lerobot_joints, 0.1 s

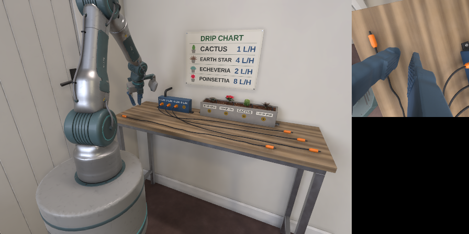R joints -20 16 120 31 25 114, 511 233 90, 27 33 -90, 86 -51 7, 19. Torso joints 29. Base. Camera -310 -525 432, 80 48 -37, 51 -86 -1
{"j1.pos": -20.0, "j2.pos": 15.6, "j3.pos": 119.9, "j4.pos": 30.6, "j5.pos": 25.2, "j6.pos": 114.2, "grip.pos": 21, "t1.pos": 28.9, "forward.pos": 0.0, "left.pos": 0.0, "turn_left.pos": 0.0}

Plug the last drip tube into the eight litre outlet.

{"j1.pos": -25.0, "j2.pos": 13.7, "j3.pos": 122.4, "j4.pos": 18.8, "j5.pos": 21.9, "j6.pos": 120.2, "grip.pos": 21, "t1.pos": 28.9, "forward.pos": 0.2, "left.pos": 0.0, "turn_left.pos": 0.0}
